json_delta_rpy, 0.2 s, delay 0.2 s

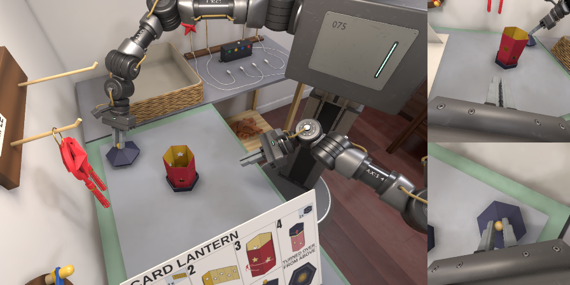R 616 -565 83, 46 11 -88, 25 -97 1, 16. L 444 -135 134, 60 -63 -50, -73 -69 0, 4. Base. Camera 838 48 717, -52 -40 -76, -60 80 -1

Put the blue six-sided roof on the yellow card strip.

{"right": {"position": {"x": -13.5, "y": 24.6, "z": 29.2}, "rotation": {"roll": 0.0, "pitch": -0.1, "yaw": -0.6}, "grip": 0.07}, "left": {"grip": 0.06}}
